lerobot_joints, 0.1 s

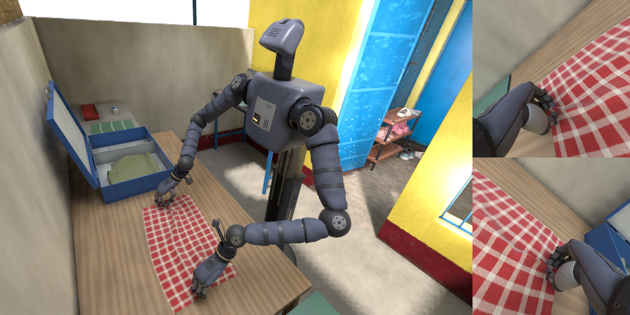R joints 32 39 -71 97 8 -60 73, 502 -168 13, 0 0 -100, 100 -5 0, 6, tips 17 43 119, 21 61 123, 4 66 123, -13 67 122, -28 69 110. L joints 15 43 -42 94 16 -50 48, 516 276 13, 1 0 -100, -100 -4 -1, 11, tips 16 -39 120, 20 -62 123, 4 -68 124, -13 -67 122, -28 -69 110. Torso joints 821. Base. Camera 714 687 806, -49 -70 -52, -84 53 7
{"right_j1.pos": 32.4, "right_j2.pos": 38.8, "right_j3.pos": -71.0, "right_j4.pos": 97.0, "right_j5.pos": 7.9, "right_j6.pos": -60.3, "right_j7.pos": 73.3, "right_grip.pos": 6, "right_thumb_x.pos": 16.7, "right_thumb_y.pos": 43.0, "right_thumb_z.pos": 118.9, "right_index_x.pos": 21.0, "right_index_y.pos": 61.0, "right_index_z.pos": 122.8, "right_middle_x.pos": 3.8, "right_middle_y.pos": 66.0, "right_middle_z.pos": 123.3, "right_ring_x.pos": -12.6, "right_ring_y.pos": 67.2, "right_ring_z.pos": 121.8, "right_little_x.pos": -27.6, "right_little_y.pos": 69.4, "right_little_z.pos": 109.7, "left_j1.pos": 15.1, "left_j2.pos": 43.0, "left_j3.pos": -41.9, "left_j4.pos": 93.9, "left_j5.pos": 15.6, "left_j6.pos": -49.7, "left_j7.pos": 47.5, "left_grip.pos": 11, "left_thumb_x.pos": 16.3, "left_thumb_y.pos": -39.2, "left_thumb_z.pos": 120.3, "left_index_x.pos": 20.4, "left_index_y.pos": -62.4, "left_index_z.pos": 123.4, "left_middle_x.pos": 4.0, "left_middle_y.pos": -67.6, "left_middle_z.pos": 123.7, "left_ring_x.pos": -12.8, "left_ring_y.pos": -66.9, "left_ring_z.pos": 121.5, "left_little_x.pos": -27.6, "left_little_y.pos": -69.2, "left_little_z.pos": 109.5, "t1.pos": 820.6, "forward.pos": 0.0, "left.pos": 0.0, "turn_left.pos": 0.0}

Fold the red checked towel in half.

{"right_j1.pos": 32.3, "right_j2.pos": 38.8, "right_j3.pos": -71.0, "right_j4.pos": 96.7, "right_j5.pos": 8.0, "right_j6.pos": -60.2, "right_j7.pos": 73.2, "right_grip.pos": 5, "right_thumb_x.pos": 16.2, "right_thumb_y.pos": 41.5, "right_thumb_z.pos": 120.4, "right_index_x.pos": 21.0, "right_index_y.pos": 59.4, "right_index_z.pos": 123.2, "right_middle_x.pos": 3.8, "right_middle_y.pos": 63.9, "right_middle_z.pos": 123.2, "right_ring_x.pos": -12.6, "right_ring_y.pos": 62.8, "right_ring_z.pos": 121.8, "right_little_x.pos": -27.6, "right_little_y.pos": 64.5, "right_little_z.pos": 109.7, "left_j1.pos": 15.1, "left_j2.pos": 43.0, "left_j3.pos": -42.0, "left_j4.pos": 93.7, "left_j5.pos": 15.7, "left_j6.pos": -49.7, "left_j7.pos": 47.5, "left_grip.pos": 10, "left_thumb_x.pos": 16.2, "left_thumb_y.pos": -38.8, "left_thumb_z.pos": 121.1, "left_index_x.pos": 20.8, "left_index_y.pos": -60.9, "left_index_z.pos": 123.0, "left_middle_x.pos": 4.0, "left_middle_y.pos": -65.9, "left_middle_z.pos": 123.5, "left_ring_x.pos": -12.8, "left_ring_y.pos": -63.3, "left_ring_z.pos": 121.5, "left_little_x.pos": -27.6, "left_little_y.pos": -65.2, "left_little_z.pos": 109.5, "t1.pos": 820.6, "forward.pos": 0.0, "left.pos": 0.0, "turn_left.pos": 0.0}
